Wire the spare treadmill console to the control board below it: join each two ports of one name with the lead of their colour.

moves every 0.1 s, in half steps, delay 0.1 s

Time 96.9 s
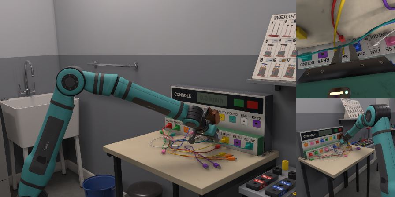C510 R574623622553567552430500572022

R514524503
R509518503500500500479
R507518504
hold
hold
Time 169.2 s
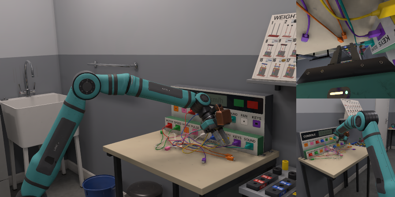C510 R580618592541574447579499561027

hold
hold
hold
R502504497500500500494
R505514494498500499500
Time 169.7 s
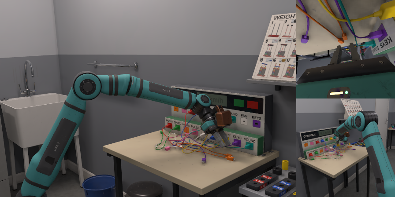C510 R580619592541574447580500560027

R511530488497498498500
R512540487495496496500
R510542490495496496500
R505536494
R501524498
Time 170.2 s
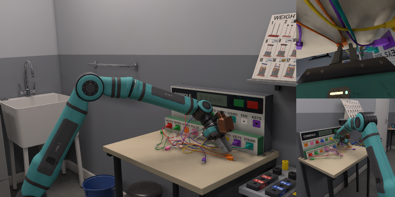C510 R583626590543572446579500562021

R498514499
hold
R497502500
hold
R497498500500500500479
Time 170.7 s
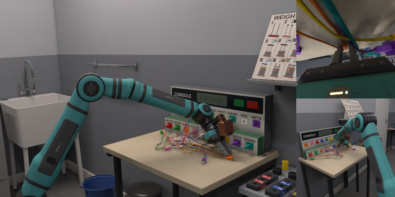C510 R583629590543572446579500562021

hold
hold
hold
R499490502
R499476502
R499462502
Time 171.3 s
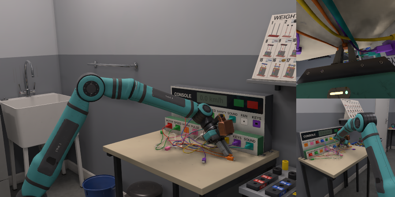C510 R583629590543572446579500562015

R497450500
R497454500
hold
hold
hold
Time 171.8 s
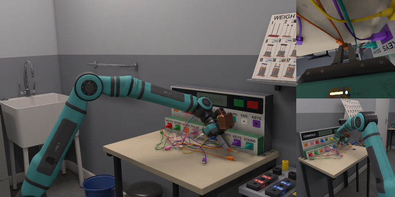C510 R583621590543572446579500562015

hold
R492488501
R482478501
R465460503500494500500
R448444508500488500500
R429430518502474501500
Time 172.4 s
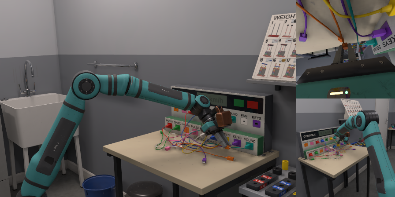C510 R580618590544572446578500563015

R418422530503460503500
R409426547506446505500
R406436564506438509500
R408452580506434511500
R410464591507432510500
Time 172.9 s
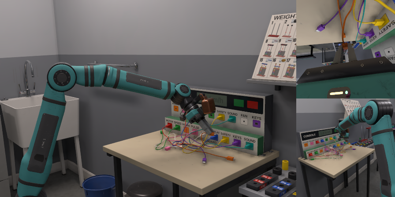C510 R562603599556575465553501585015

R411476599506432511500
R413484607503430507500
R416492613503430503500
R420496617502430500500
R424502618503430494500
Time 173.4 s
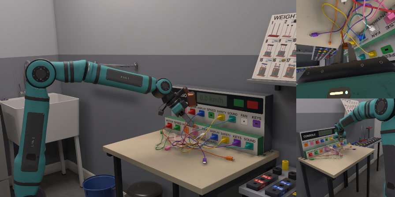C510 R544600620562579496505501600015

R428508618504430490500
R434518616505432488500
R440526614504434489500
R453542611505440491500
R467554610504446495500
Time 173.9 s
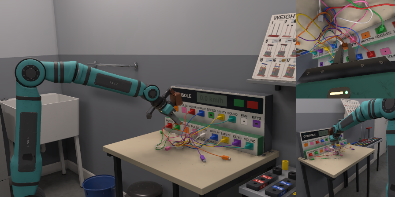C510 R530603645561574528457501590015

R489568603504458497500
R510570593503470499500
R530566575
R543552556
R544534538
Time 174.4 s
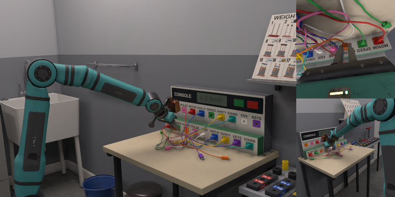C510 R530617664553573543437500577015

R535520526
R523510516
R512504510
R506500505
hold
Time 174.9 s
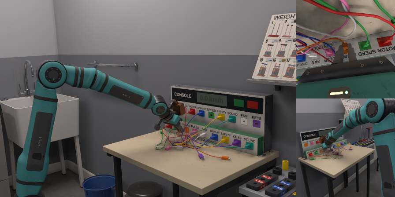C510 R537621669553572544436500577015

hold
hold
hold
hold
R500498497
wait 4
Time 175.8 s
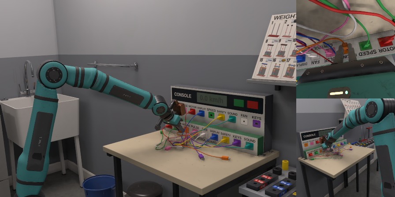C510 R537621669553572544436500577015

R505498504500498500500
R512498510
R515498513
R515496513
R514496512501500498500
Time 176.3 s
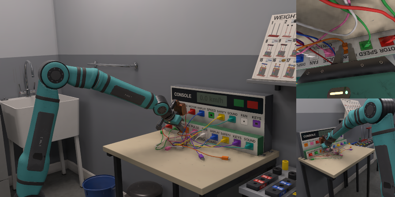C510 R539621670553573544436500577015

R514498512
R517500514504500495500
R518502515504500495500
R517502514504500495500
hold
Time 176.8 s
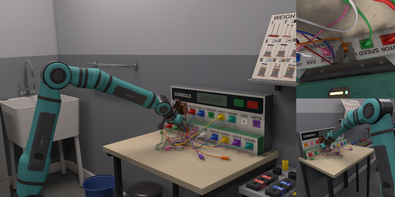C510 R541621672553572545435500576015

R503500503501500498500
R497498497500500500500
R495498496499500502500
hold
hold
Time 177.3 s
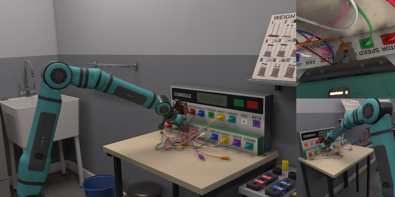C510 R541621672553572545435500576015

R497498497
hold
hold
R497498497500500500512
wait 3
R495492496
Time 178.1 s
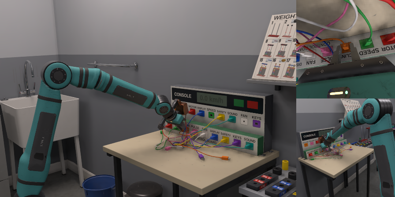C510 R541621672553572545436500576027

R491484492
R478466486500496500500
R460450482499490502500
R436442482499474502500
R412450491497454503500
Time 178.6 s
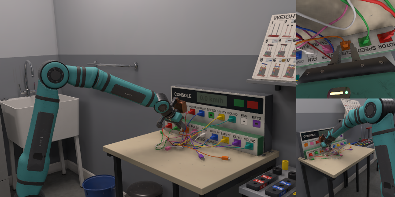C510 R538617670552572546434500575027

R397468504496438502500
R389484518497428503500
R395500537497426502500
R406516557495424503500
R425530570495428503500
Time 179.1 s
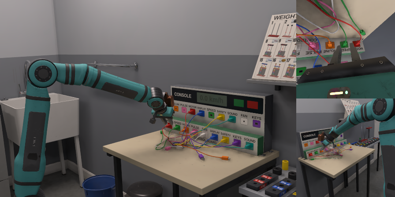C510 R518611672529574560409501542027

R446538578497438503500
R465536570498454502500
R479528555498472502500
R488518535
R495508518500494500500
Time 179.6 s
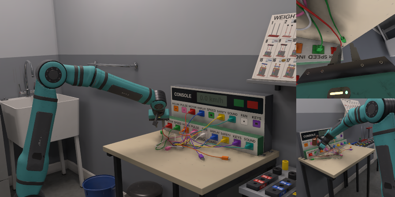C510 R507618686502577564400500503027

hold
hold
hold
R496502498500498500495
R492506500502498500500
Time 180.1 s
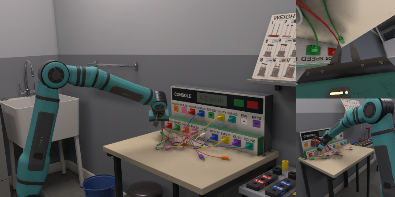C510 R507619689500577564400500501027

R490518500504496500500
R492526502506494500495
R498532500506494500500
R504534500504496500496
R516524498
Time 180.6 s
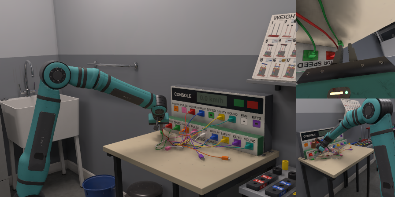C510 R506624689498575566400500497013

R526514501
R528504501
R520500501
R510500500
R504502500
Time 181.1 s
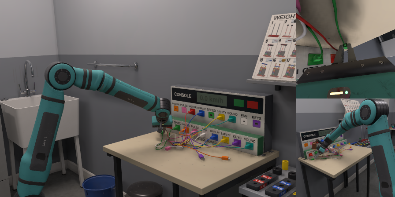C510 R510627689498574567400500497013

R502508500
R500512498
R498510498
R498506498
hold
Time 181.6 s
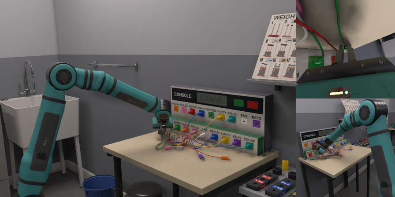C510 R511629689498574567400500497013

hold
R498498500500500500496
hold
R498496500500500500497
hold
